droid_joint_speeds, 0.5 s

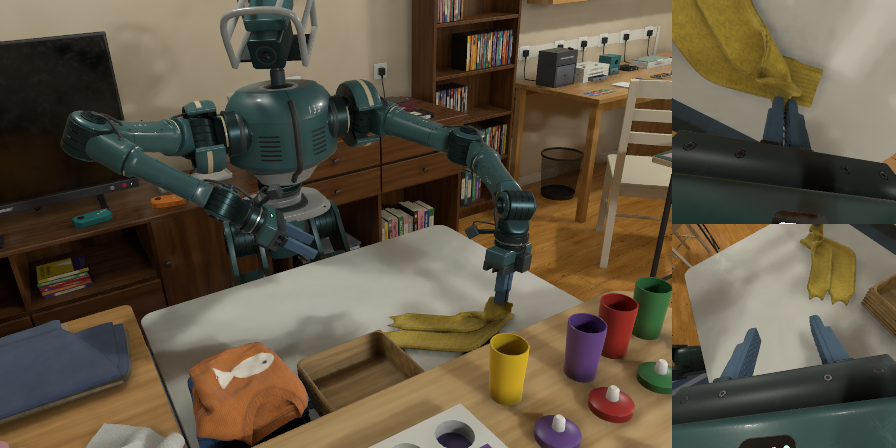R joints 120 51 -138 125 -30 12 -64, 400 -70 936, 18 80 -58, 97 -23 -1, 60. L joints 78 34 -83 52 -91 78 -141, 615 284 821, 6 -14 -99, -37 92 -15, 4. Torso joints 339. Base. Camera 1445 -393 1496, -85 32 -42, 37 93 -6

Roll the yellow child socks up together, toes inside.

[0.00, 0.00, 0.00, 0.00, 0.00, 0.00, 0.00, 0.46, -0.05, 0.04, -0.04, 0.09, -0.05, -0.02, 0.07, 0.95, 0.000, 0.000, 0.000, 0.000]
